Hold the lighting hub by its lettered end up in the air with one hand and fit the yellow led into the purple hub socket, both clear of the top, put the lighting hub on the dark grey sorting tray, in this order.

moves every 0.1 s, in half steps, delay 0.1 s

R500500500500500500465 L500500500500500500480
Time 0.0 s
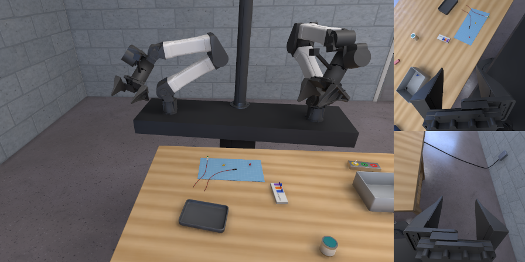C529 R426581466459557428409468527075 L586581441449576460453514587075

R512504493503492502500 L496502495498506496500
R528508483508482506500 L488506485497518491500
R555516469515464513500 L481510470492534483500
R581524456525446520500 L471514454489552473500
R601534450532436524500 L467512434480564465500
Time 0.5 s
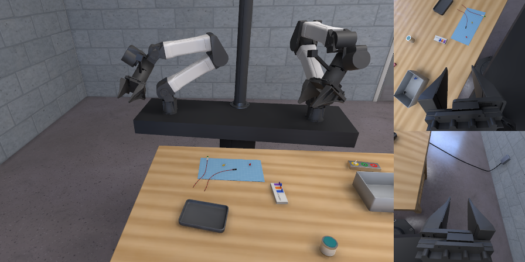C529 R429581463464557426408465518040 L583583442447578467461512591055

R610540451537430527500 L465506420471572461500
R610542456538432530500 L463506412465576459500
R598540462539436531500 L463512412463580458500
R587536465538440533500 L463518415465582459500
R577530461537440535500 L464522418465582459500
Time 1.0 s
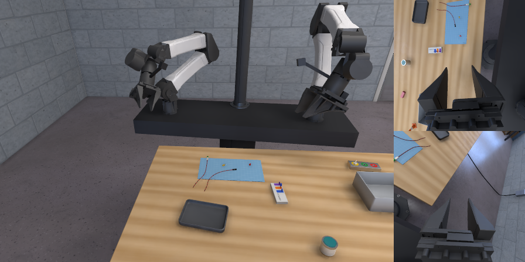C529 R452587453491566425417454469040 L576586431452586483503521598055

R574524456535440538500 L466524419466584460500
R572516447530436542500 L468526423469584460500
R576512441526434544500 L470524427470586458500
R578510435523432545500 L471522429473586458500
R581510430520430542500 L472522438477586455500
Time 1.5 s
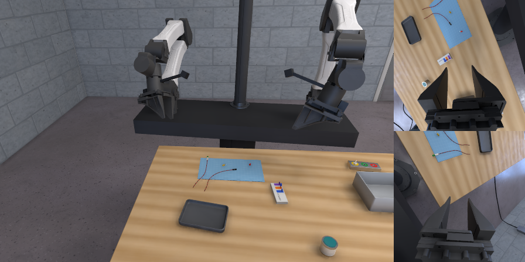C529 R471594447510582444447457427040 L568589417463592489550529582055

R584514429520428542500 L476524443480586455500
R587518429519426540500 L477528445483586454500
R590518431519422540500 L477530448485586454500
R594522433521420536500 L477532448486586452500
R596526444524420536500 L478534447486586452500
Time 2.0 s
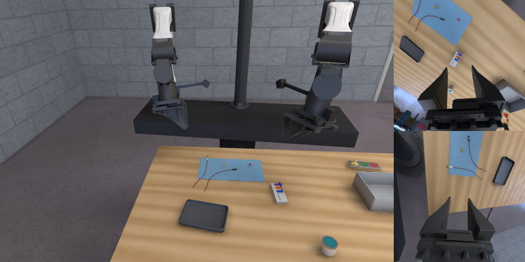C529 R489598435514592463492464407040 L560592404479597490586523546055

R595532456529418536500 L479548445486582452500
R594538465533418537500 L479566438488578453500
R587550467531424533500 L483590428490564462500
R575566464524434528500 L487612416490544472500
R547580484520450523500 L495610422
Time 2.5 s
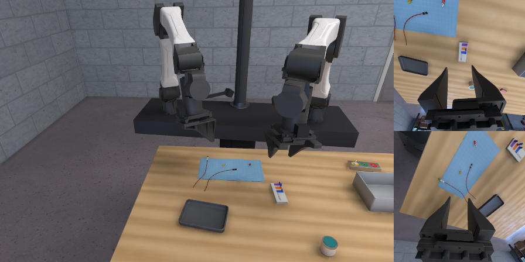C529 R509603423511597481539478411040 L552601393495599486600506506055

R514588512518466520500 L500590432493514488500
R495572525516480516500 L498558446
R487546523
R489530517 L501510467490502500500
hold
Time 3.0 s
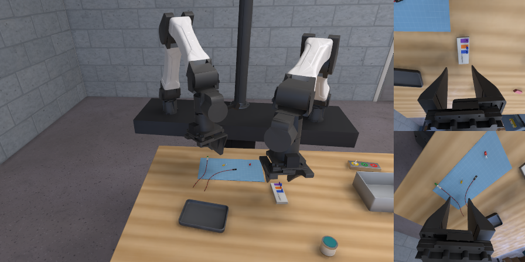C529 R514613423506599490554488417040 L551614386500599487600500498055

hold
hold
L506506485
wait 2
R509534508503506499474 L513518487496504502497
R526546508502514494500 L519530489496506507500
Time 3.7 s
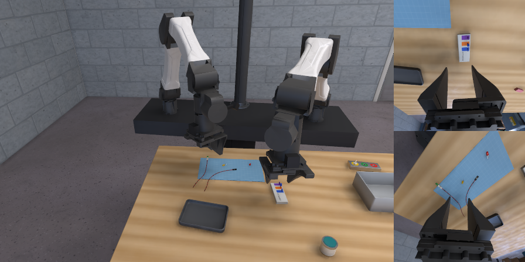C529 R513613423506599490555489417040 L551614384499599485600501498055

R537562506501524491500 L524542490494506508500
R544570503498528489500 L524544490494506508500
R540570498497528491500 L514526483492506512500
R529564493496524492500 L501510474
R521552490 L495498475488506511500
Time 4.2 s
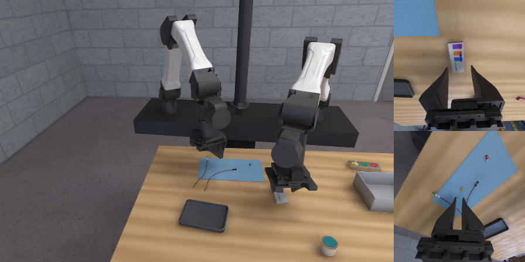C529 R517621425507599489547487413014 L556624386500599488600500497052

R514540490
L495484487
hold
L497482493496504507500
R504520508
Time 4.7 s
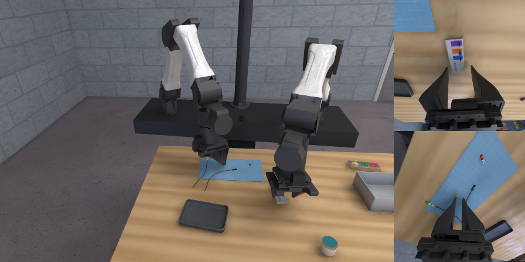C529 R519625422509599486541483410014 L556626383497599485600502495052

hold
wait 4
R502524516507496500500 L490504508502502501500
R500526517509490501500 L482524519506502499500
R499532519 L481532521507502497500
R498534521512490501500 L485536522509500497500
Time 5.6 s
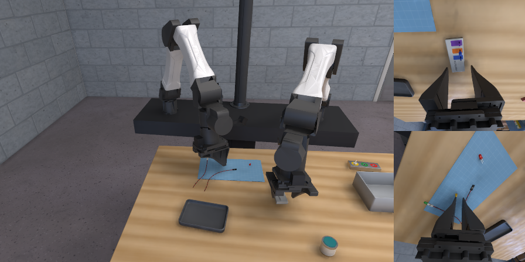C529 R519626422509599486541483410014 L555626384497599485600502494052

R499532519 L490542522
R500530517510494500500 L495544518511498495500
L498538513
R501524513
R501524513507496500486 L498526511507498497460
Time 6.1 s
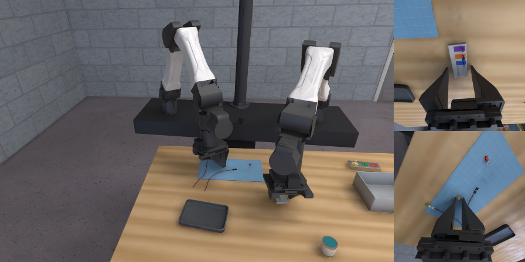C529 R519628423508599488543486411014 L554629385498599487600501493052

L498526511506498499460
L499526509507498497460
L499526509507498497490
L499526509507498497490
L499526509507498497490
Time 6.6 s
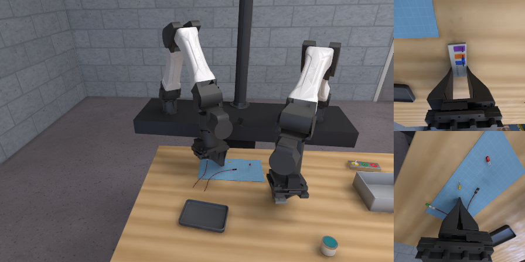C529 R519628424508599489543486411000 L553629385498599487600502494031

hold
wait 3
R513500509502492497514
R524478507498486496500
R529458515499480497500
R538442516495476497500
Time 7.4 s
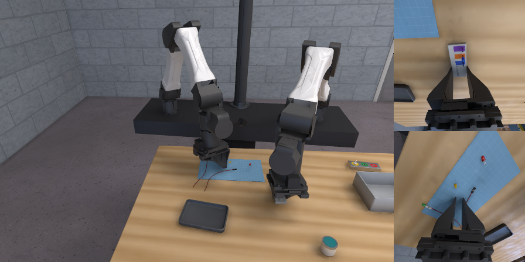C529 R520627422510599487544484412014 L553629385498599487600502494031

R546452514495472497500
R547474513493472496500
R533496515496476495500
R517516521499482497500
R508518517
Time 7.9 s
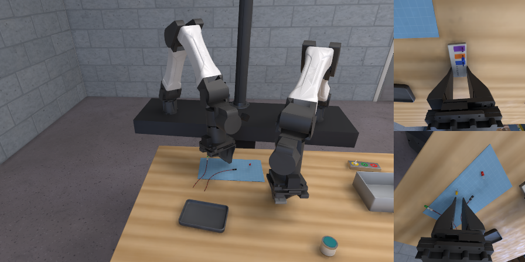C529 R525625426510599488554484417014 L553629385498599487600502494031

R502518516501492498500
hold
hold
hold
hold
hold
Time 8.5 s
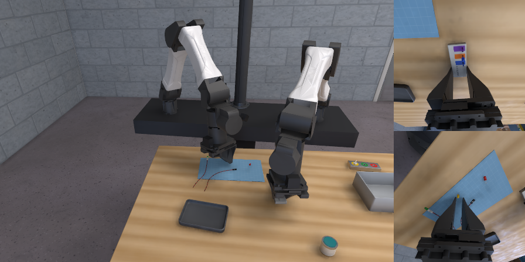C529 R525626427511599488557484419014 L553629385498599487600502494031

hold
hold
R503512509507502497500
R505518511508506498500
R504520512509506497500
R503522514511506498500
R502526516
R502526516512504501500
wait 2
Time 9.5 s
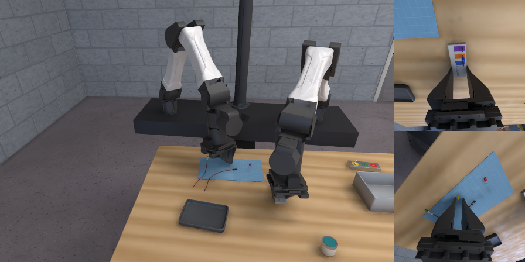C529 R525627428511599489555485418014 L553629385498599487600502494031

hold
R499516512506498502500
R498516511506494502500
hold
R498520511
R497524512
R497528515508496503500
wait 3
R495528514508496503486
hold
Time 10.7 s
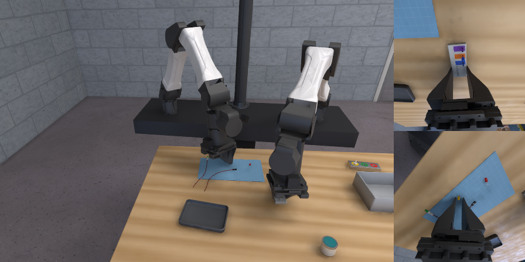C529 R525628428511599490556485419010 L553629385498599487600502494031

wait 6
R496514509 L502514508
R494500506505496503500 L503504507505494496500
R489472498498492506500 L508492506504480498500
R482444490492484512500 L511480505504460498500
R470420473479470517500 L517476504502440497500
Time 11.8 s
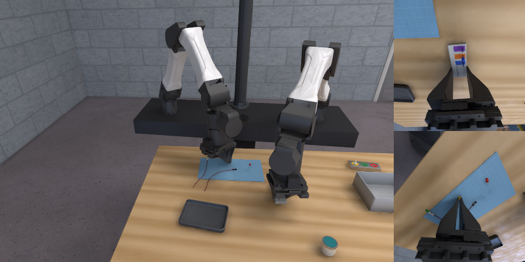C529 R525628428510599490557486419004 L554629386498599488600501495031

R458398452464456524500 L519474503502422497500
R445386439452446528500 L525472502501410496500
R435384432445440531500 L530470501498400496500
R426392428444436537500 L532468502496396495500
R420400426444436540500 L528466502495396497500
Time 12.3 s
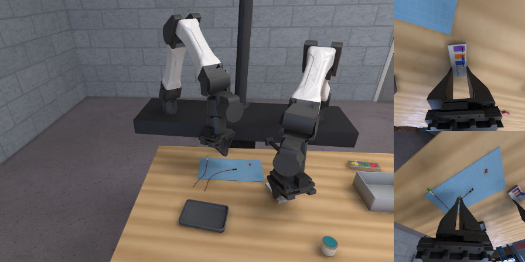C529 R520616423504597478573482434004 L555628386503599490596500529031

R418406421443436541500 L522466500493396496500
R418406418441434540500 L519466501492396497500
R418406421440434542500 L518470502492398497500
R418408428440434542500 L518476502492402497500
R427414436443432541500 L513502499495418497500
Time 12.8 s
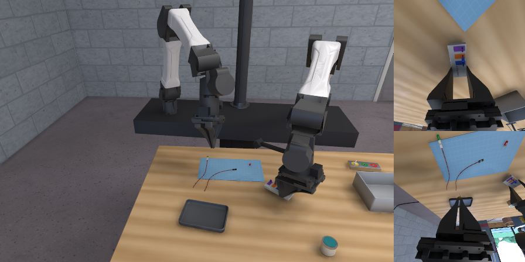C529 R508601412499587451593483467004 L558627388509599493568499574031

R438418441445432538500 L507528497497436498500
R450424445450436534500 L504540498
R463432451457444529500 L504542498
R479448464467458521500 L502536497
hold
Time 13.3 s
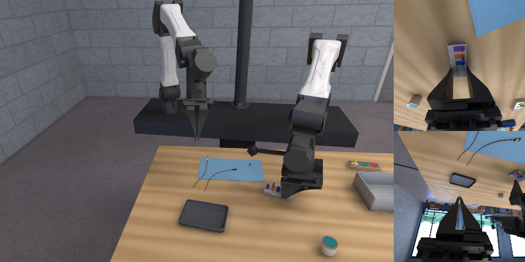C529 R497590404503571430600497501004 L559629389512599496540499592031

R499476487484480509500
hold
hold
hold
R499490502496496499500
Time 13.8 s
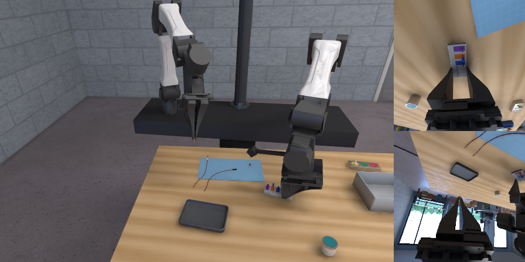C529 R496586401507566425599504513003 L559629389512599497539499592031

hold
L503528495499492497524
hold
hold
L496530478490492500500
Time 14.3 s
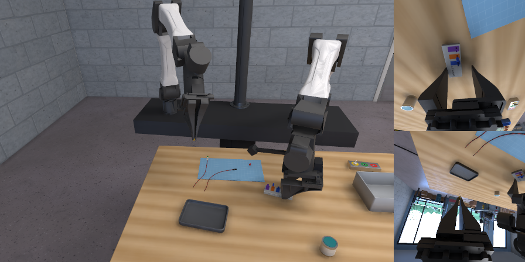C529 R495586401507566425599505513003 L560629391513599500538495592055

L497528476
L497522476
L495510475490494500500
L494490477
L494468477492498502500
L495446479496514507500
L497428483500532510500
L500428490506556516500
L506438502511572519500
L512452511516584523500
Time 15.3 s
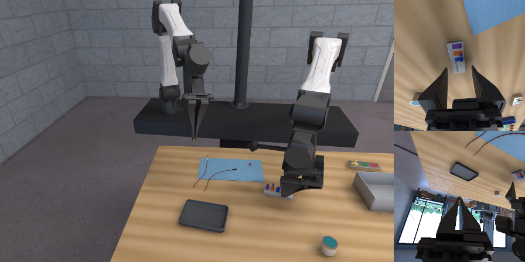C529 R495586401507566425599505513003 L559624389511599499545496589055

L513464516518592524500
L512472518516596526500
L510480517515600527500
L513492521515600527500
L514500522515600527500
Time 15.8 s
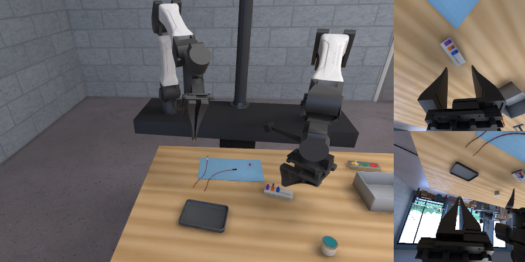C529 R495586401507566425599505513003 L560616389499600501580500561055

L515500520513600531500
L514496515509598533500
L515494510505598535500
L514494507501598537500
L513496506499596538500
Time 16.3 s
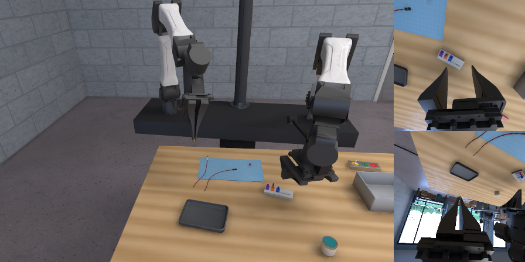C529 R495586401507566425599505513003 L563614391487599509598511514055

L511498505496596538500
L511500502494594542500
L511500498491594542500
L509500494487592544500
L508498491484592545500
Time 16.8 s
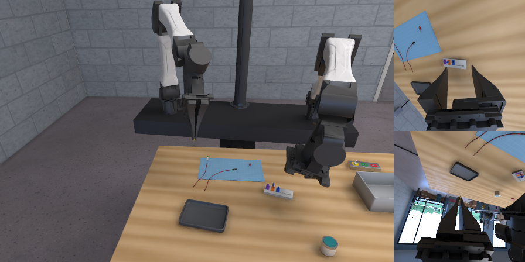C529 R495586401507566425599505513003 L565612392475596515589529465055

L505498489480590547500
L503496488477590548500
L501494484474588550500
L501492484471586550500
L498490484466586550500
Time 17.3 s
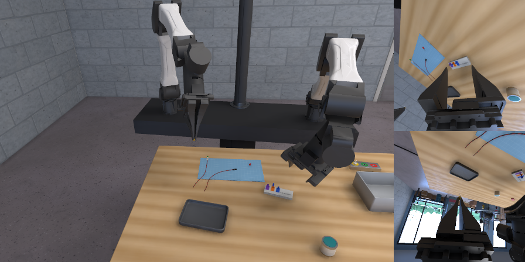C529 R495586401507566425599505513003 L567612390463591520555539426055

L497486486462584552500
L495482489460582552500
L495474489457580553500
L491464482450578556500
L490458476446576558500
